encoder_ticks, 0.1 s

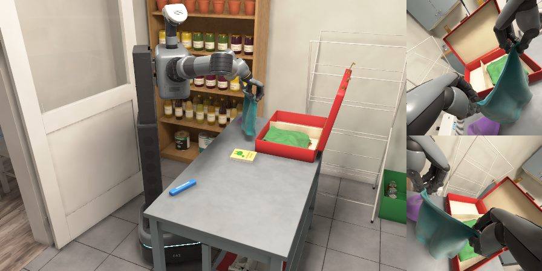R joints 94 83 -102 143 48 -56 83, 482 -114 1082, -1 0 -100, 97 24 -1, 0, tips 18 45 120, 25 60 124, 6 58 124, -13 54 121. L joints 36 49 -44 138 33 -92 61, 477 67 1076, 0 -1 -100, -97 23 0, 0, tips 16 -39 124, 24 -56 125, 6 -51 125, -13 -47 121. Torso joints 733. Base. Camera -27 -1876 1748, 11 89 -44, 99 -13 -2
3118,2993,886,3680,2596,1413,2991,0,18,45,120,25,60,124,6,58,124,-13,54,121,2462,2604,1542,3622,2424,997,2740,0,16,-39,124,24,-56,125,6,-51,125,-13,-47,121,733,0,0,2048

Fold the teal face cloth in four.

3145,3007,908,3676,2656,1407,2959,0,21,64,111,24,43,118,6,50,120,-13,54,121,2501,2589,1567,3605,2471,979,2720,0,21,-72,108,22,-38,116,6,-41,119,-13,-48,121,733,0,0,2048
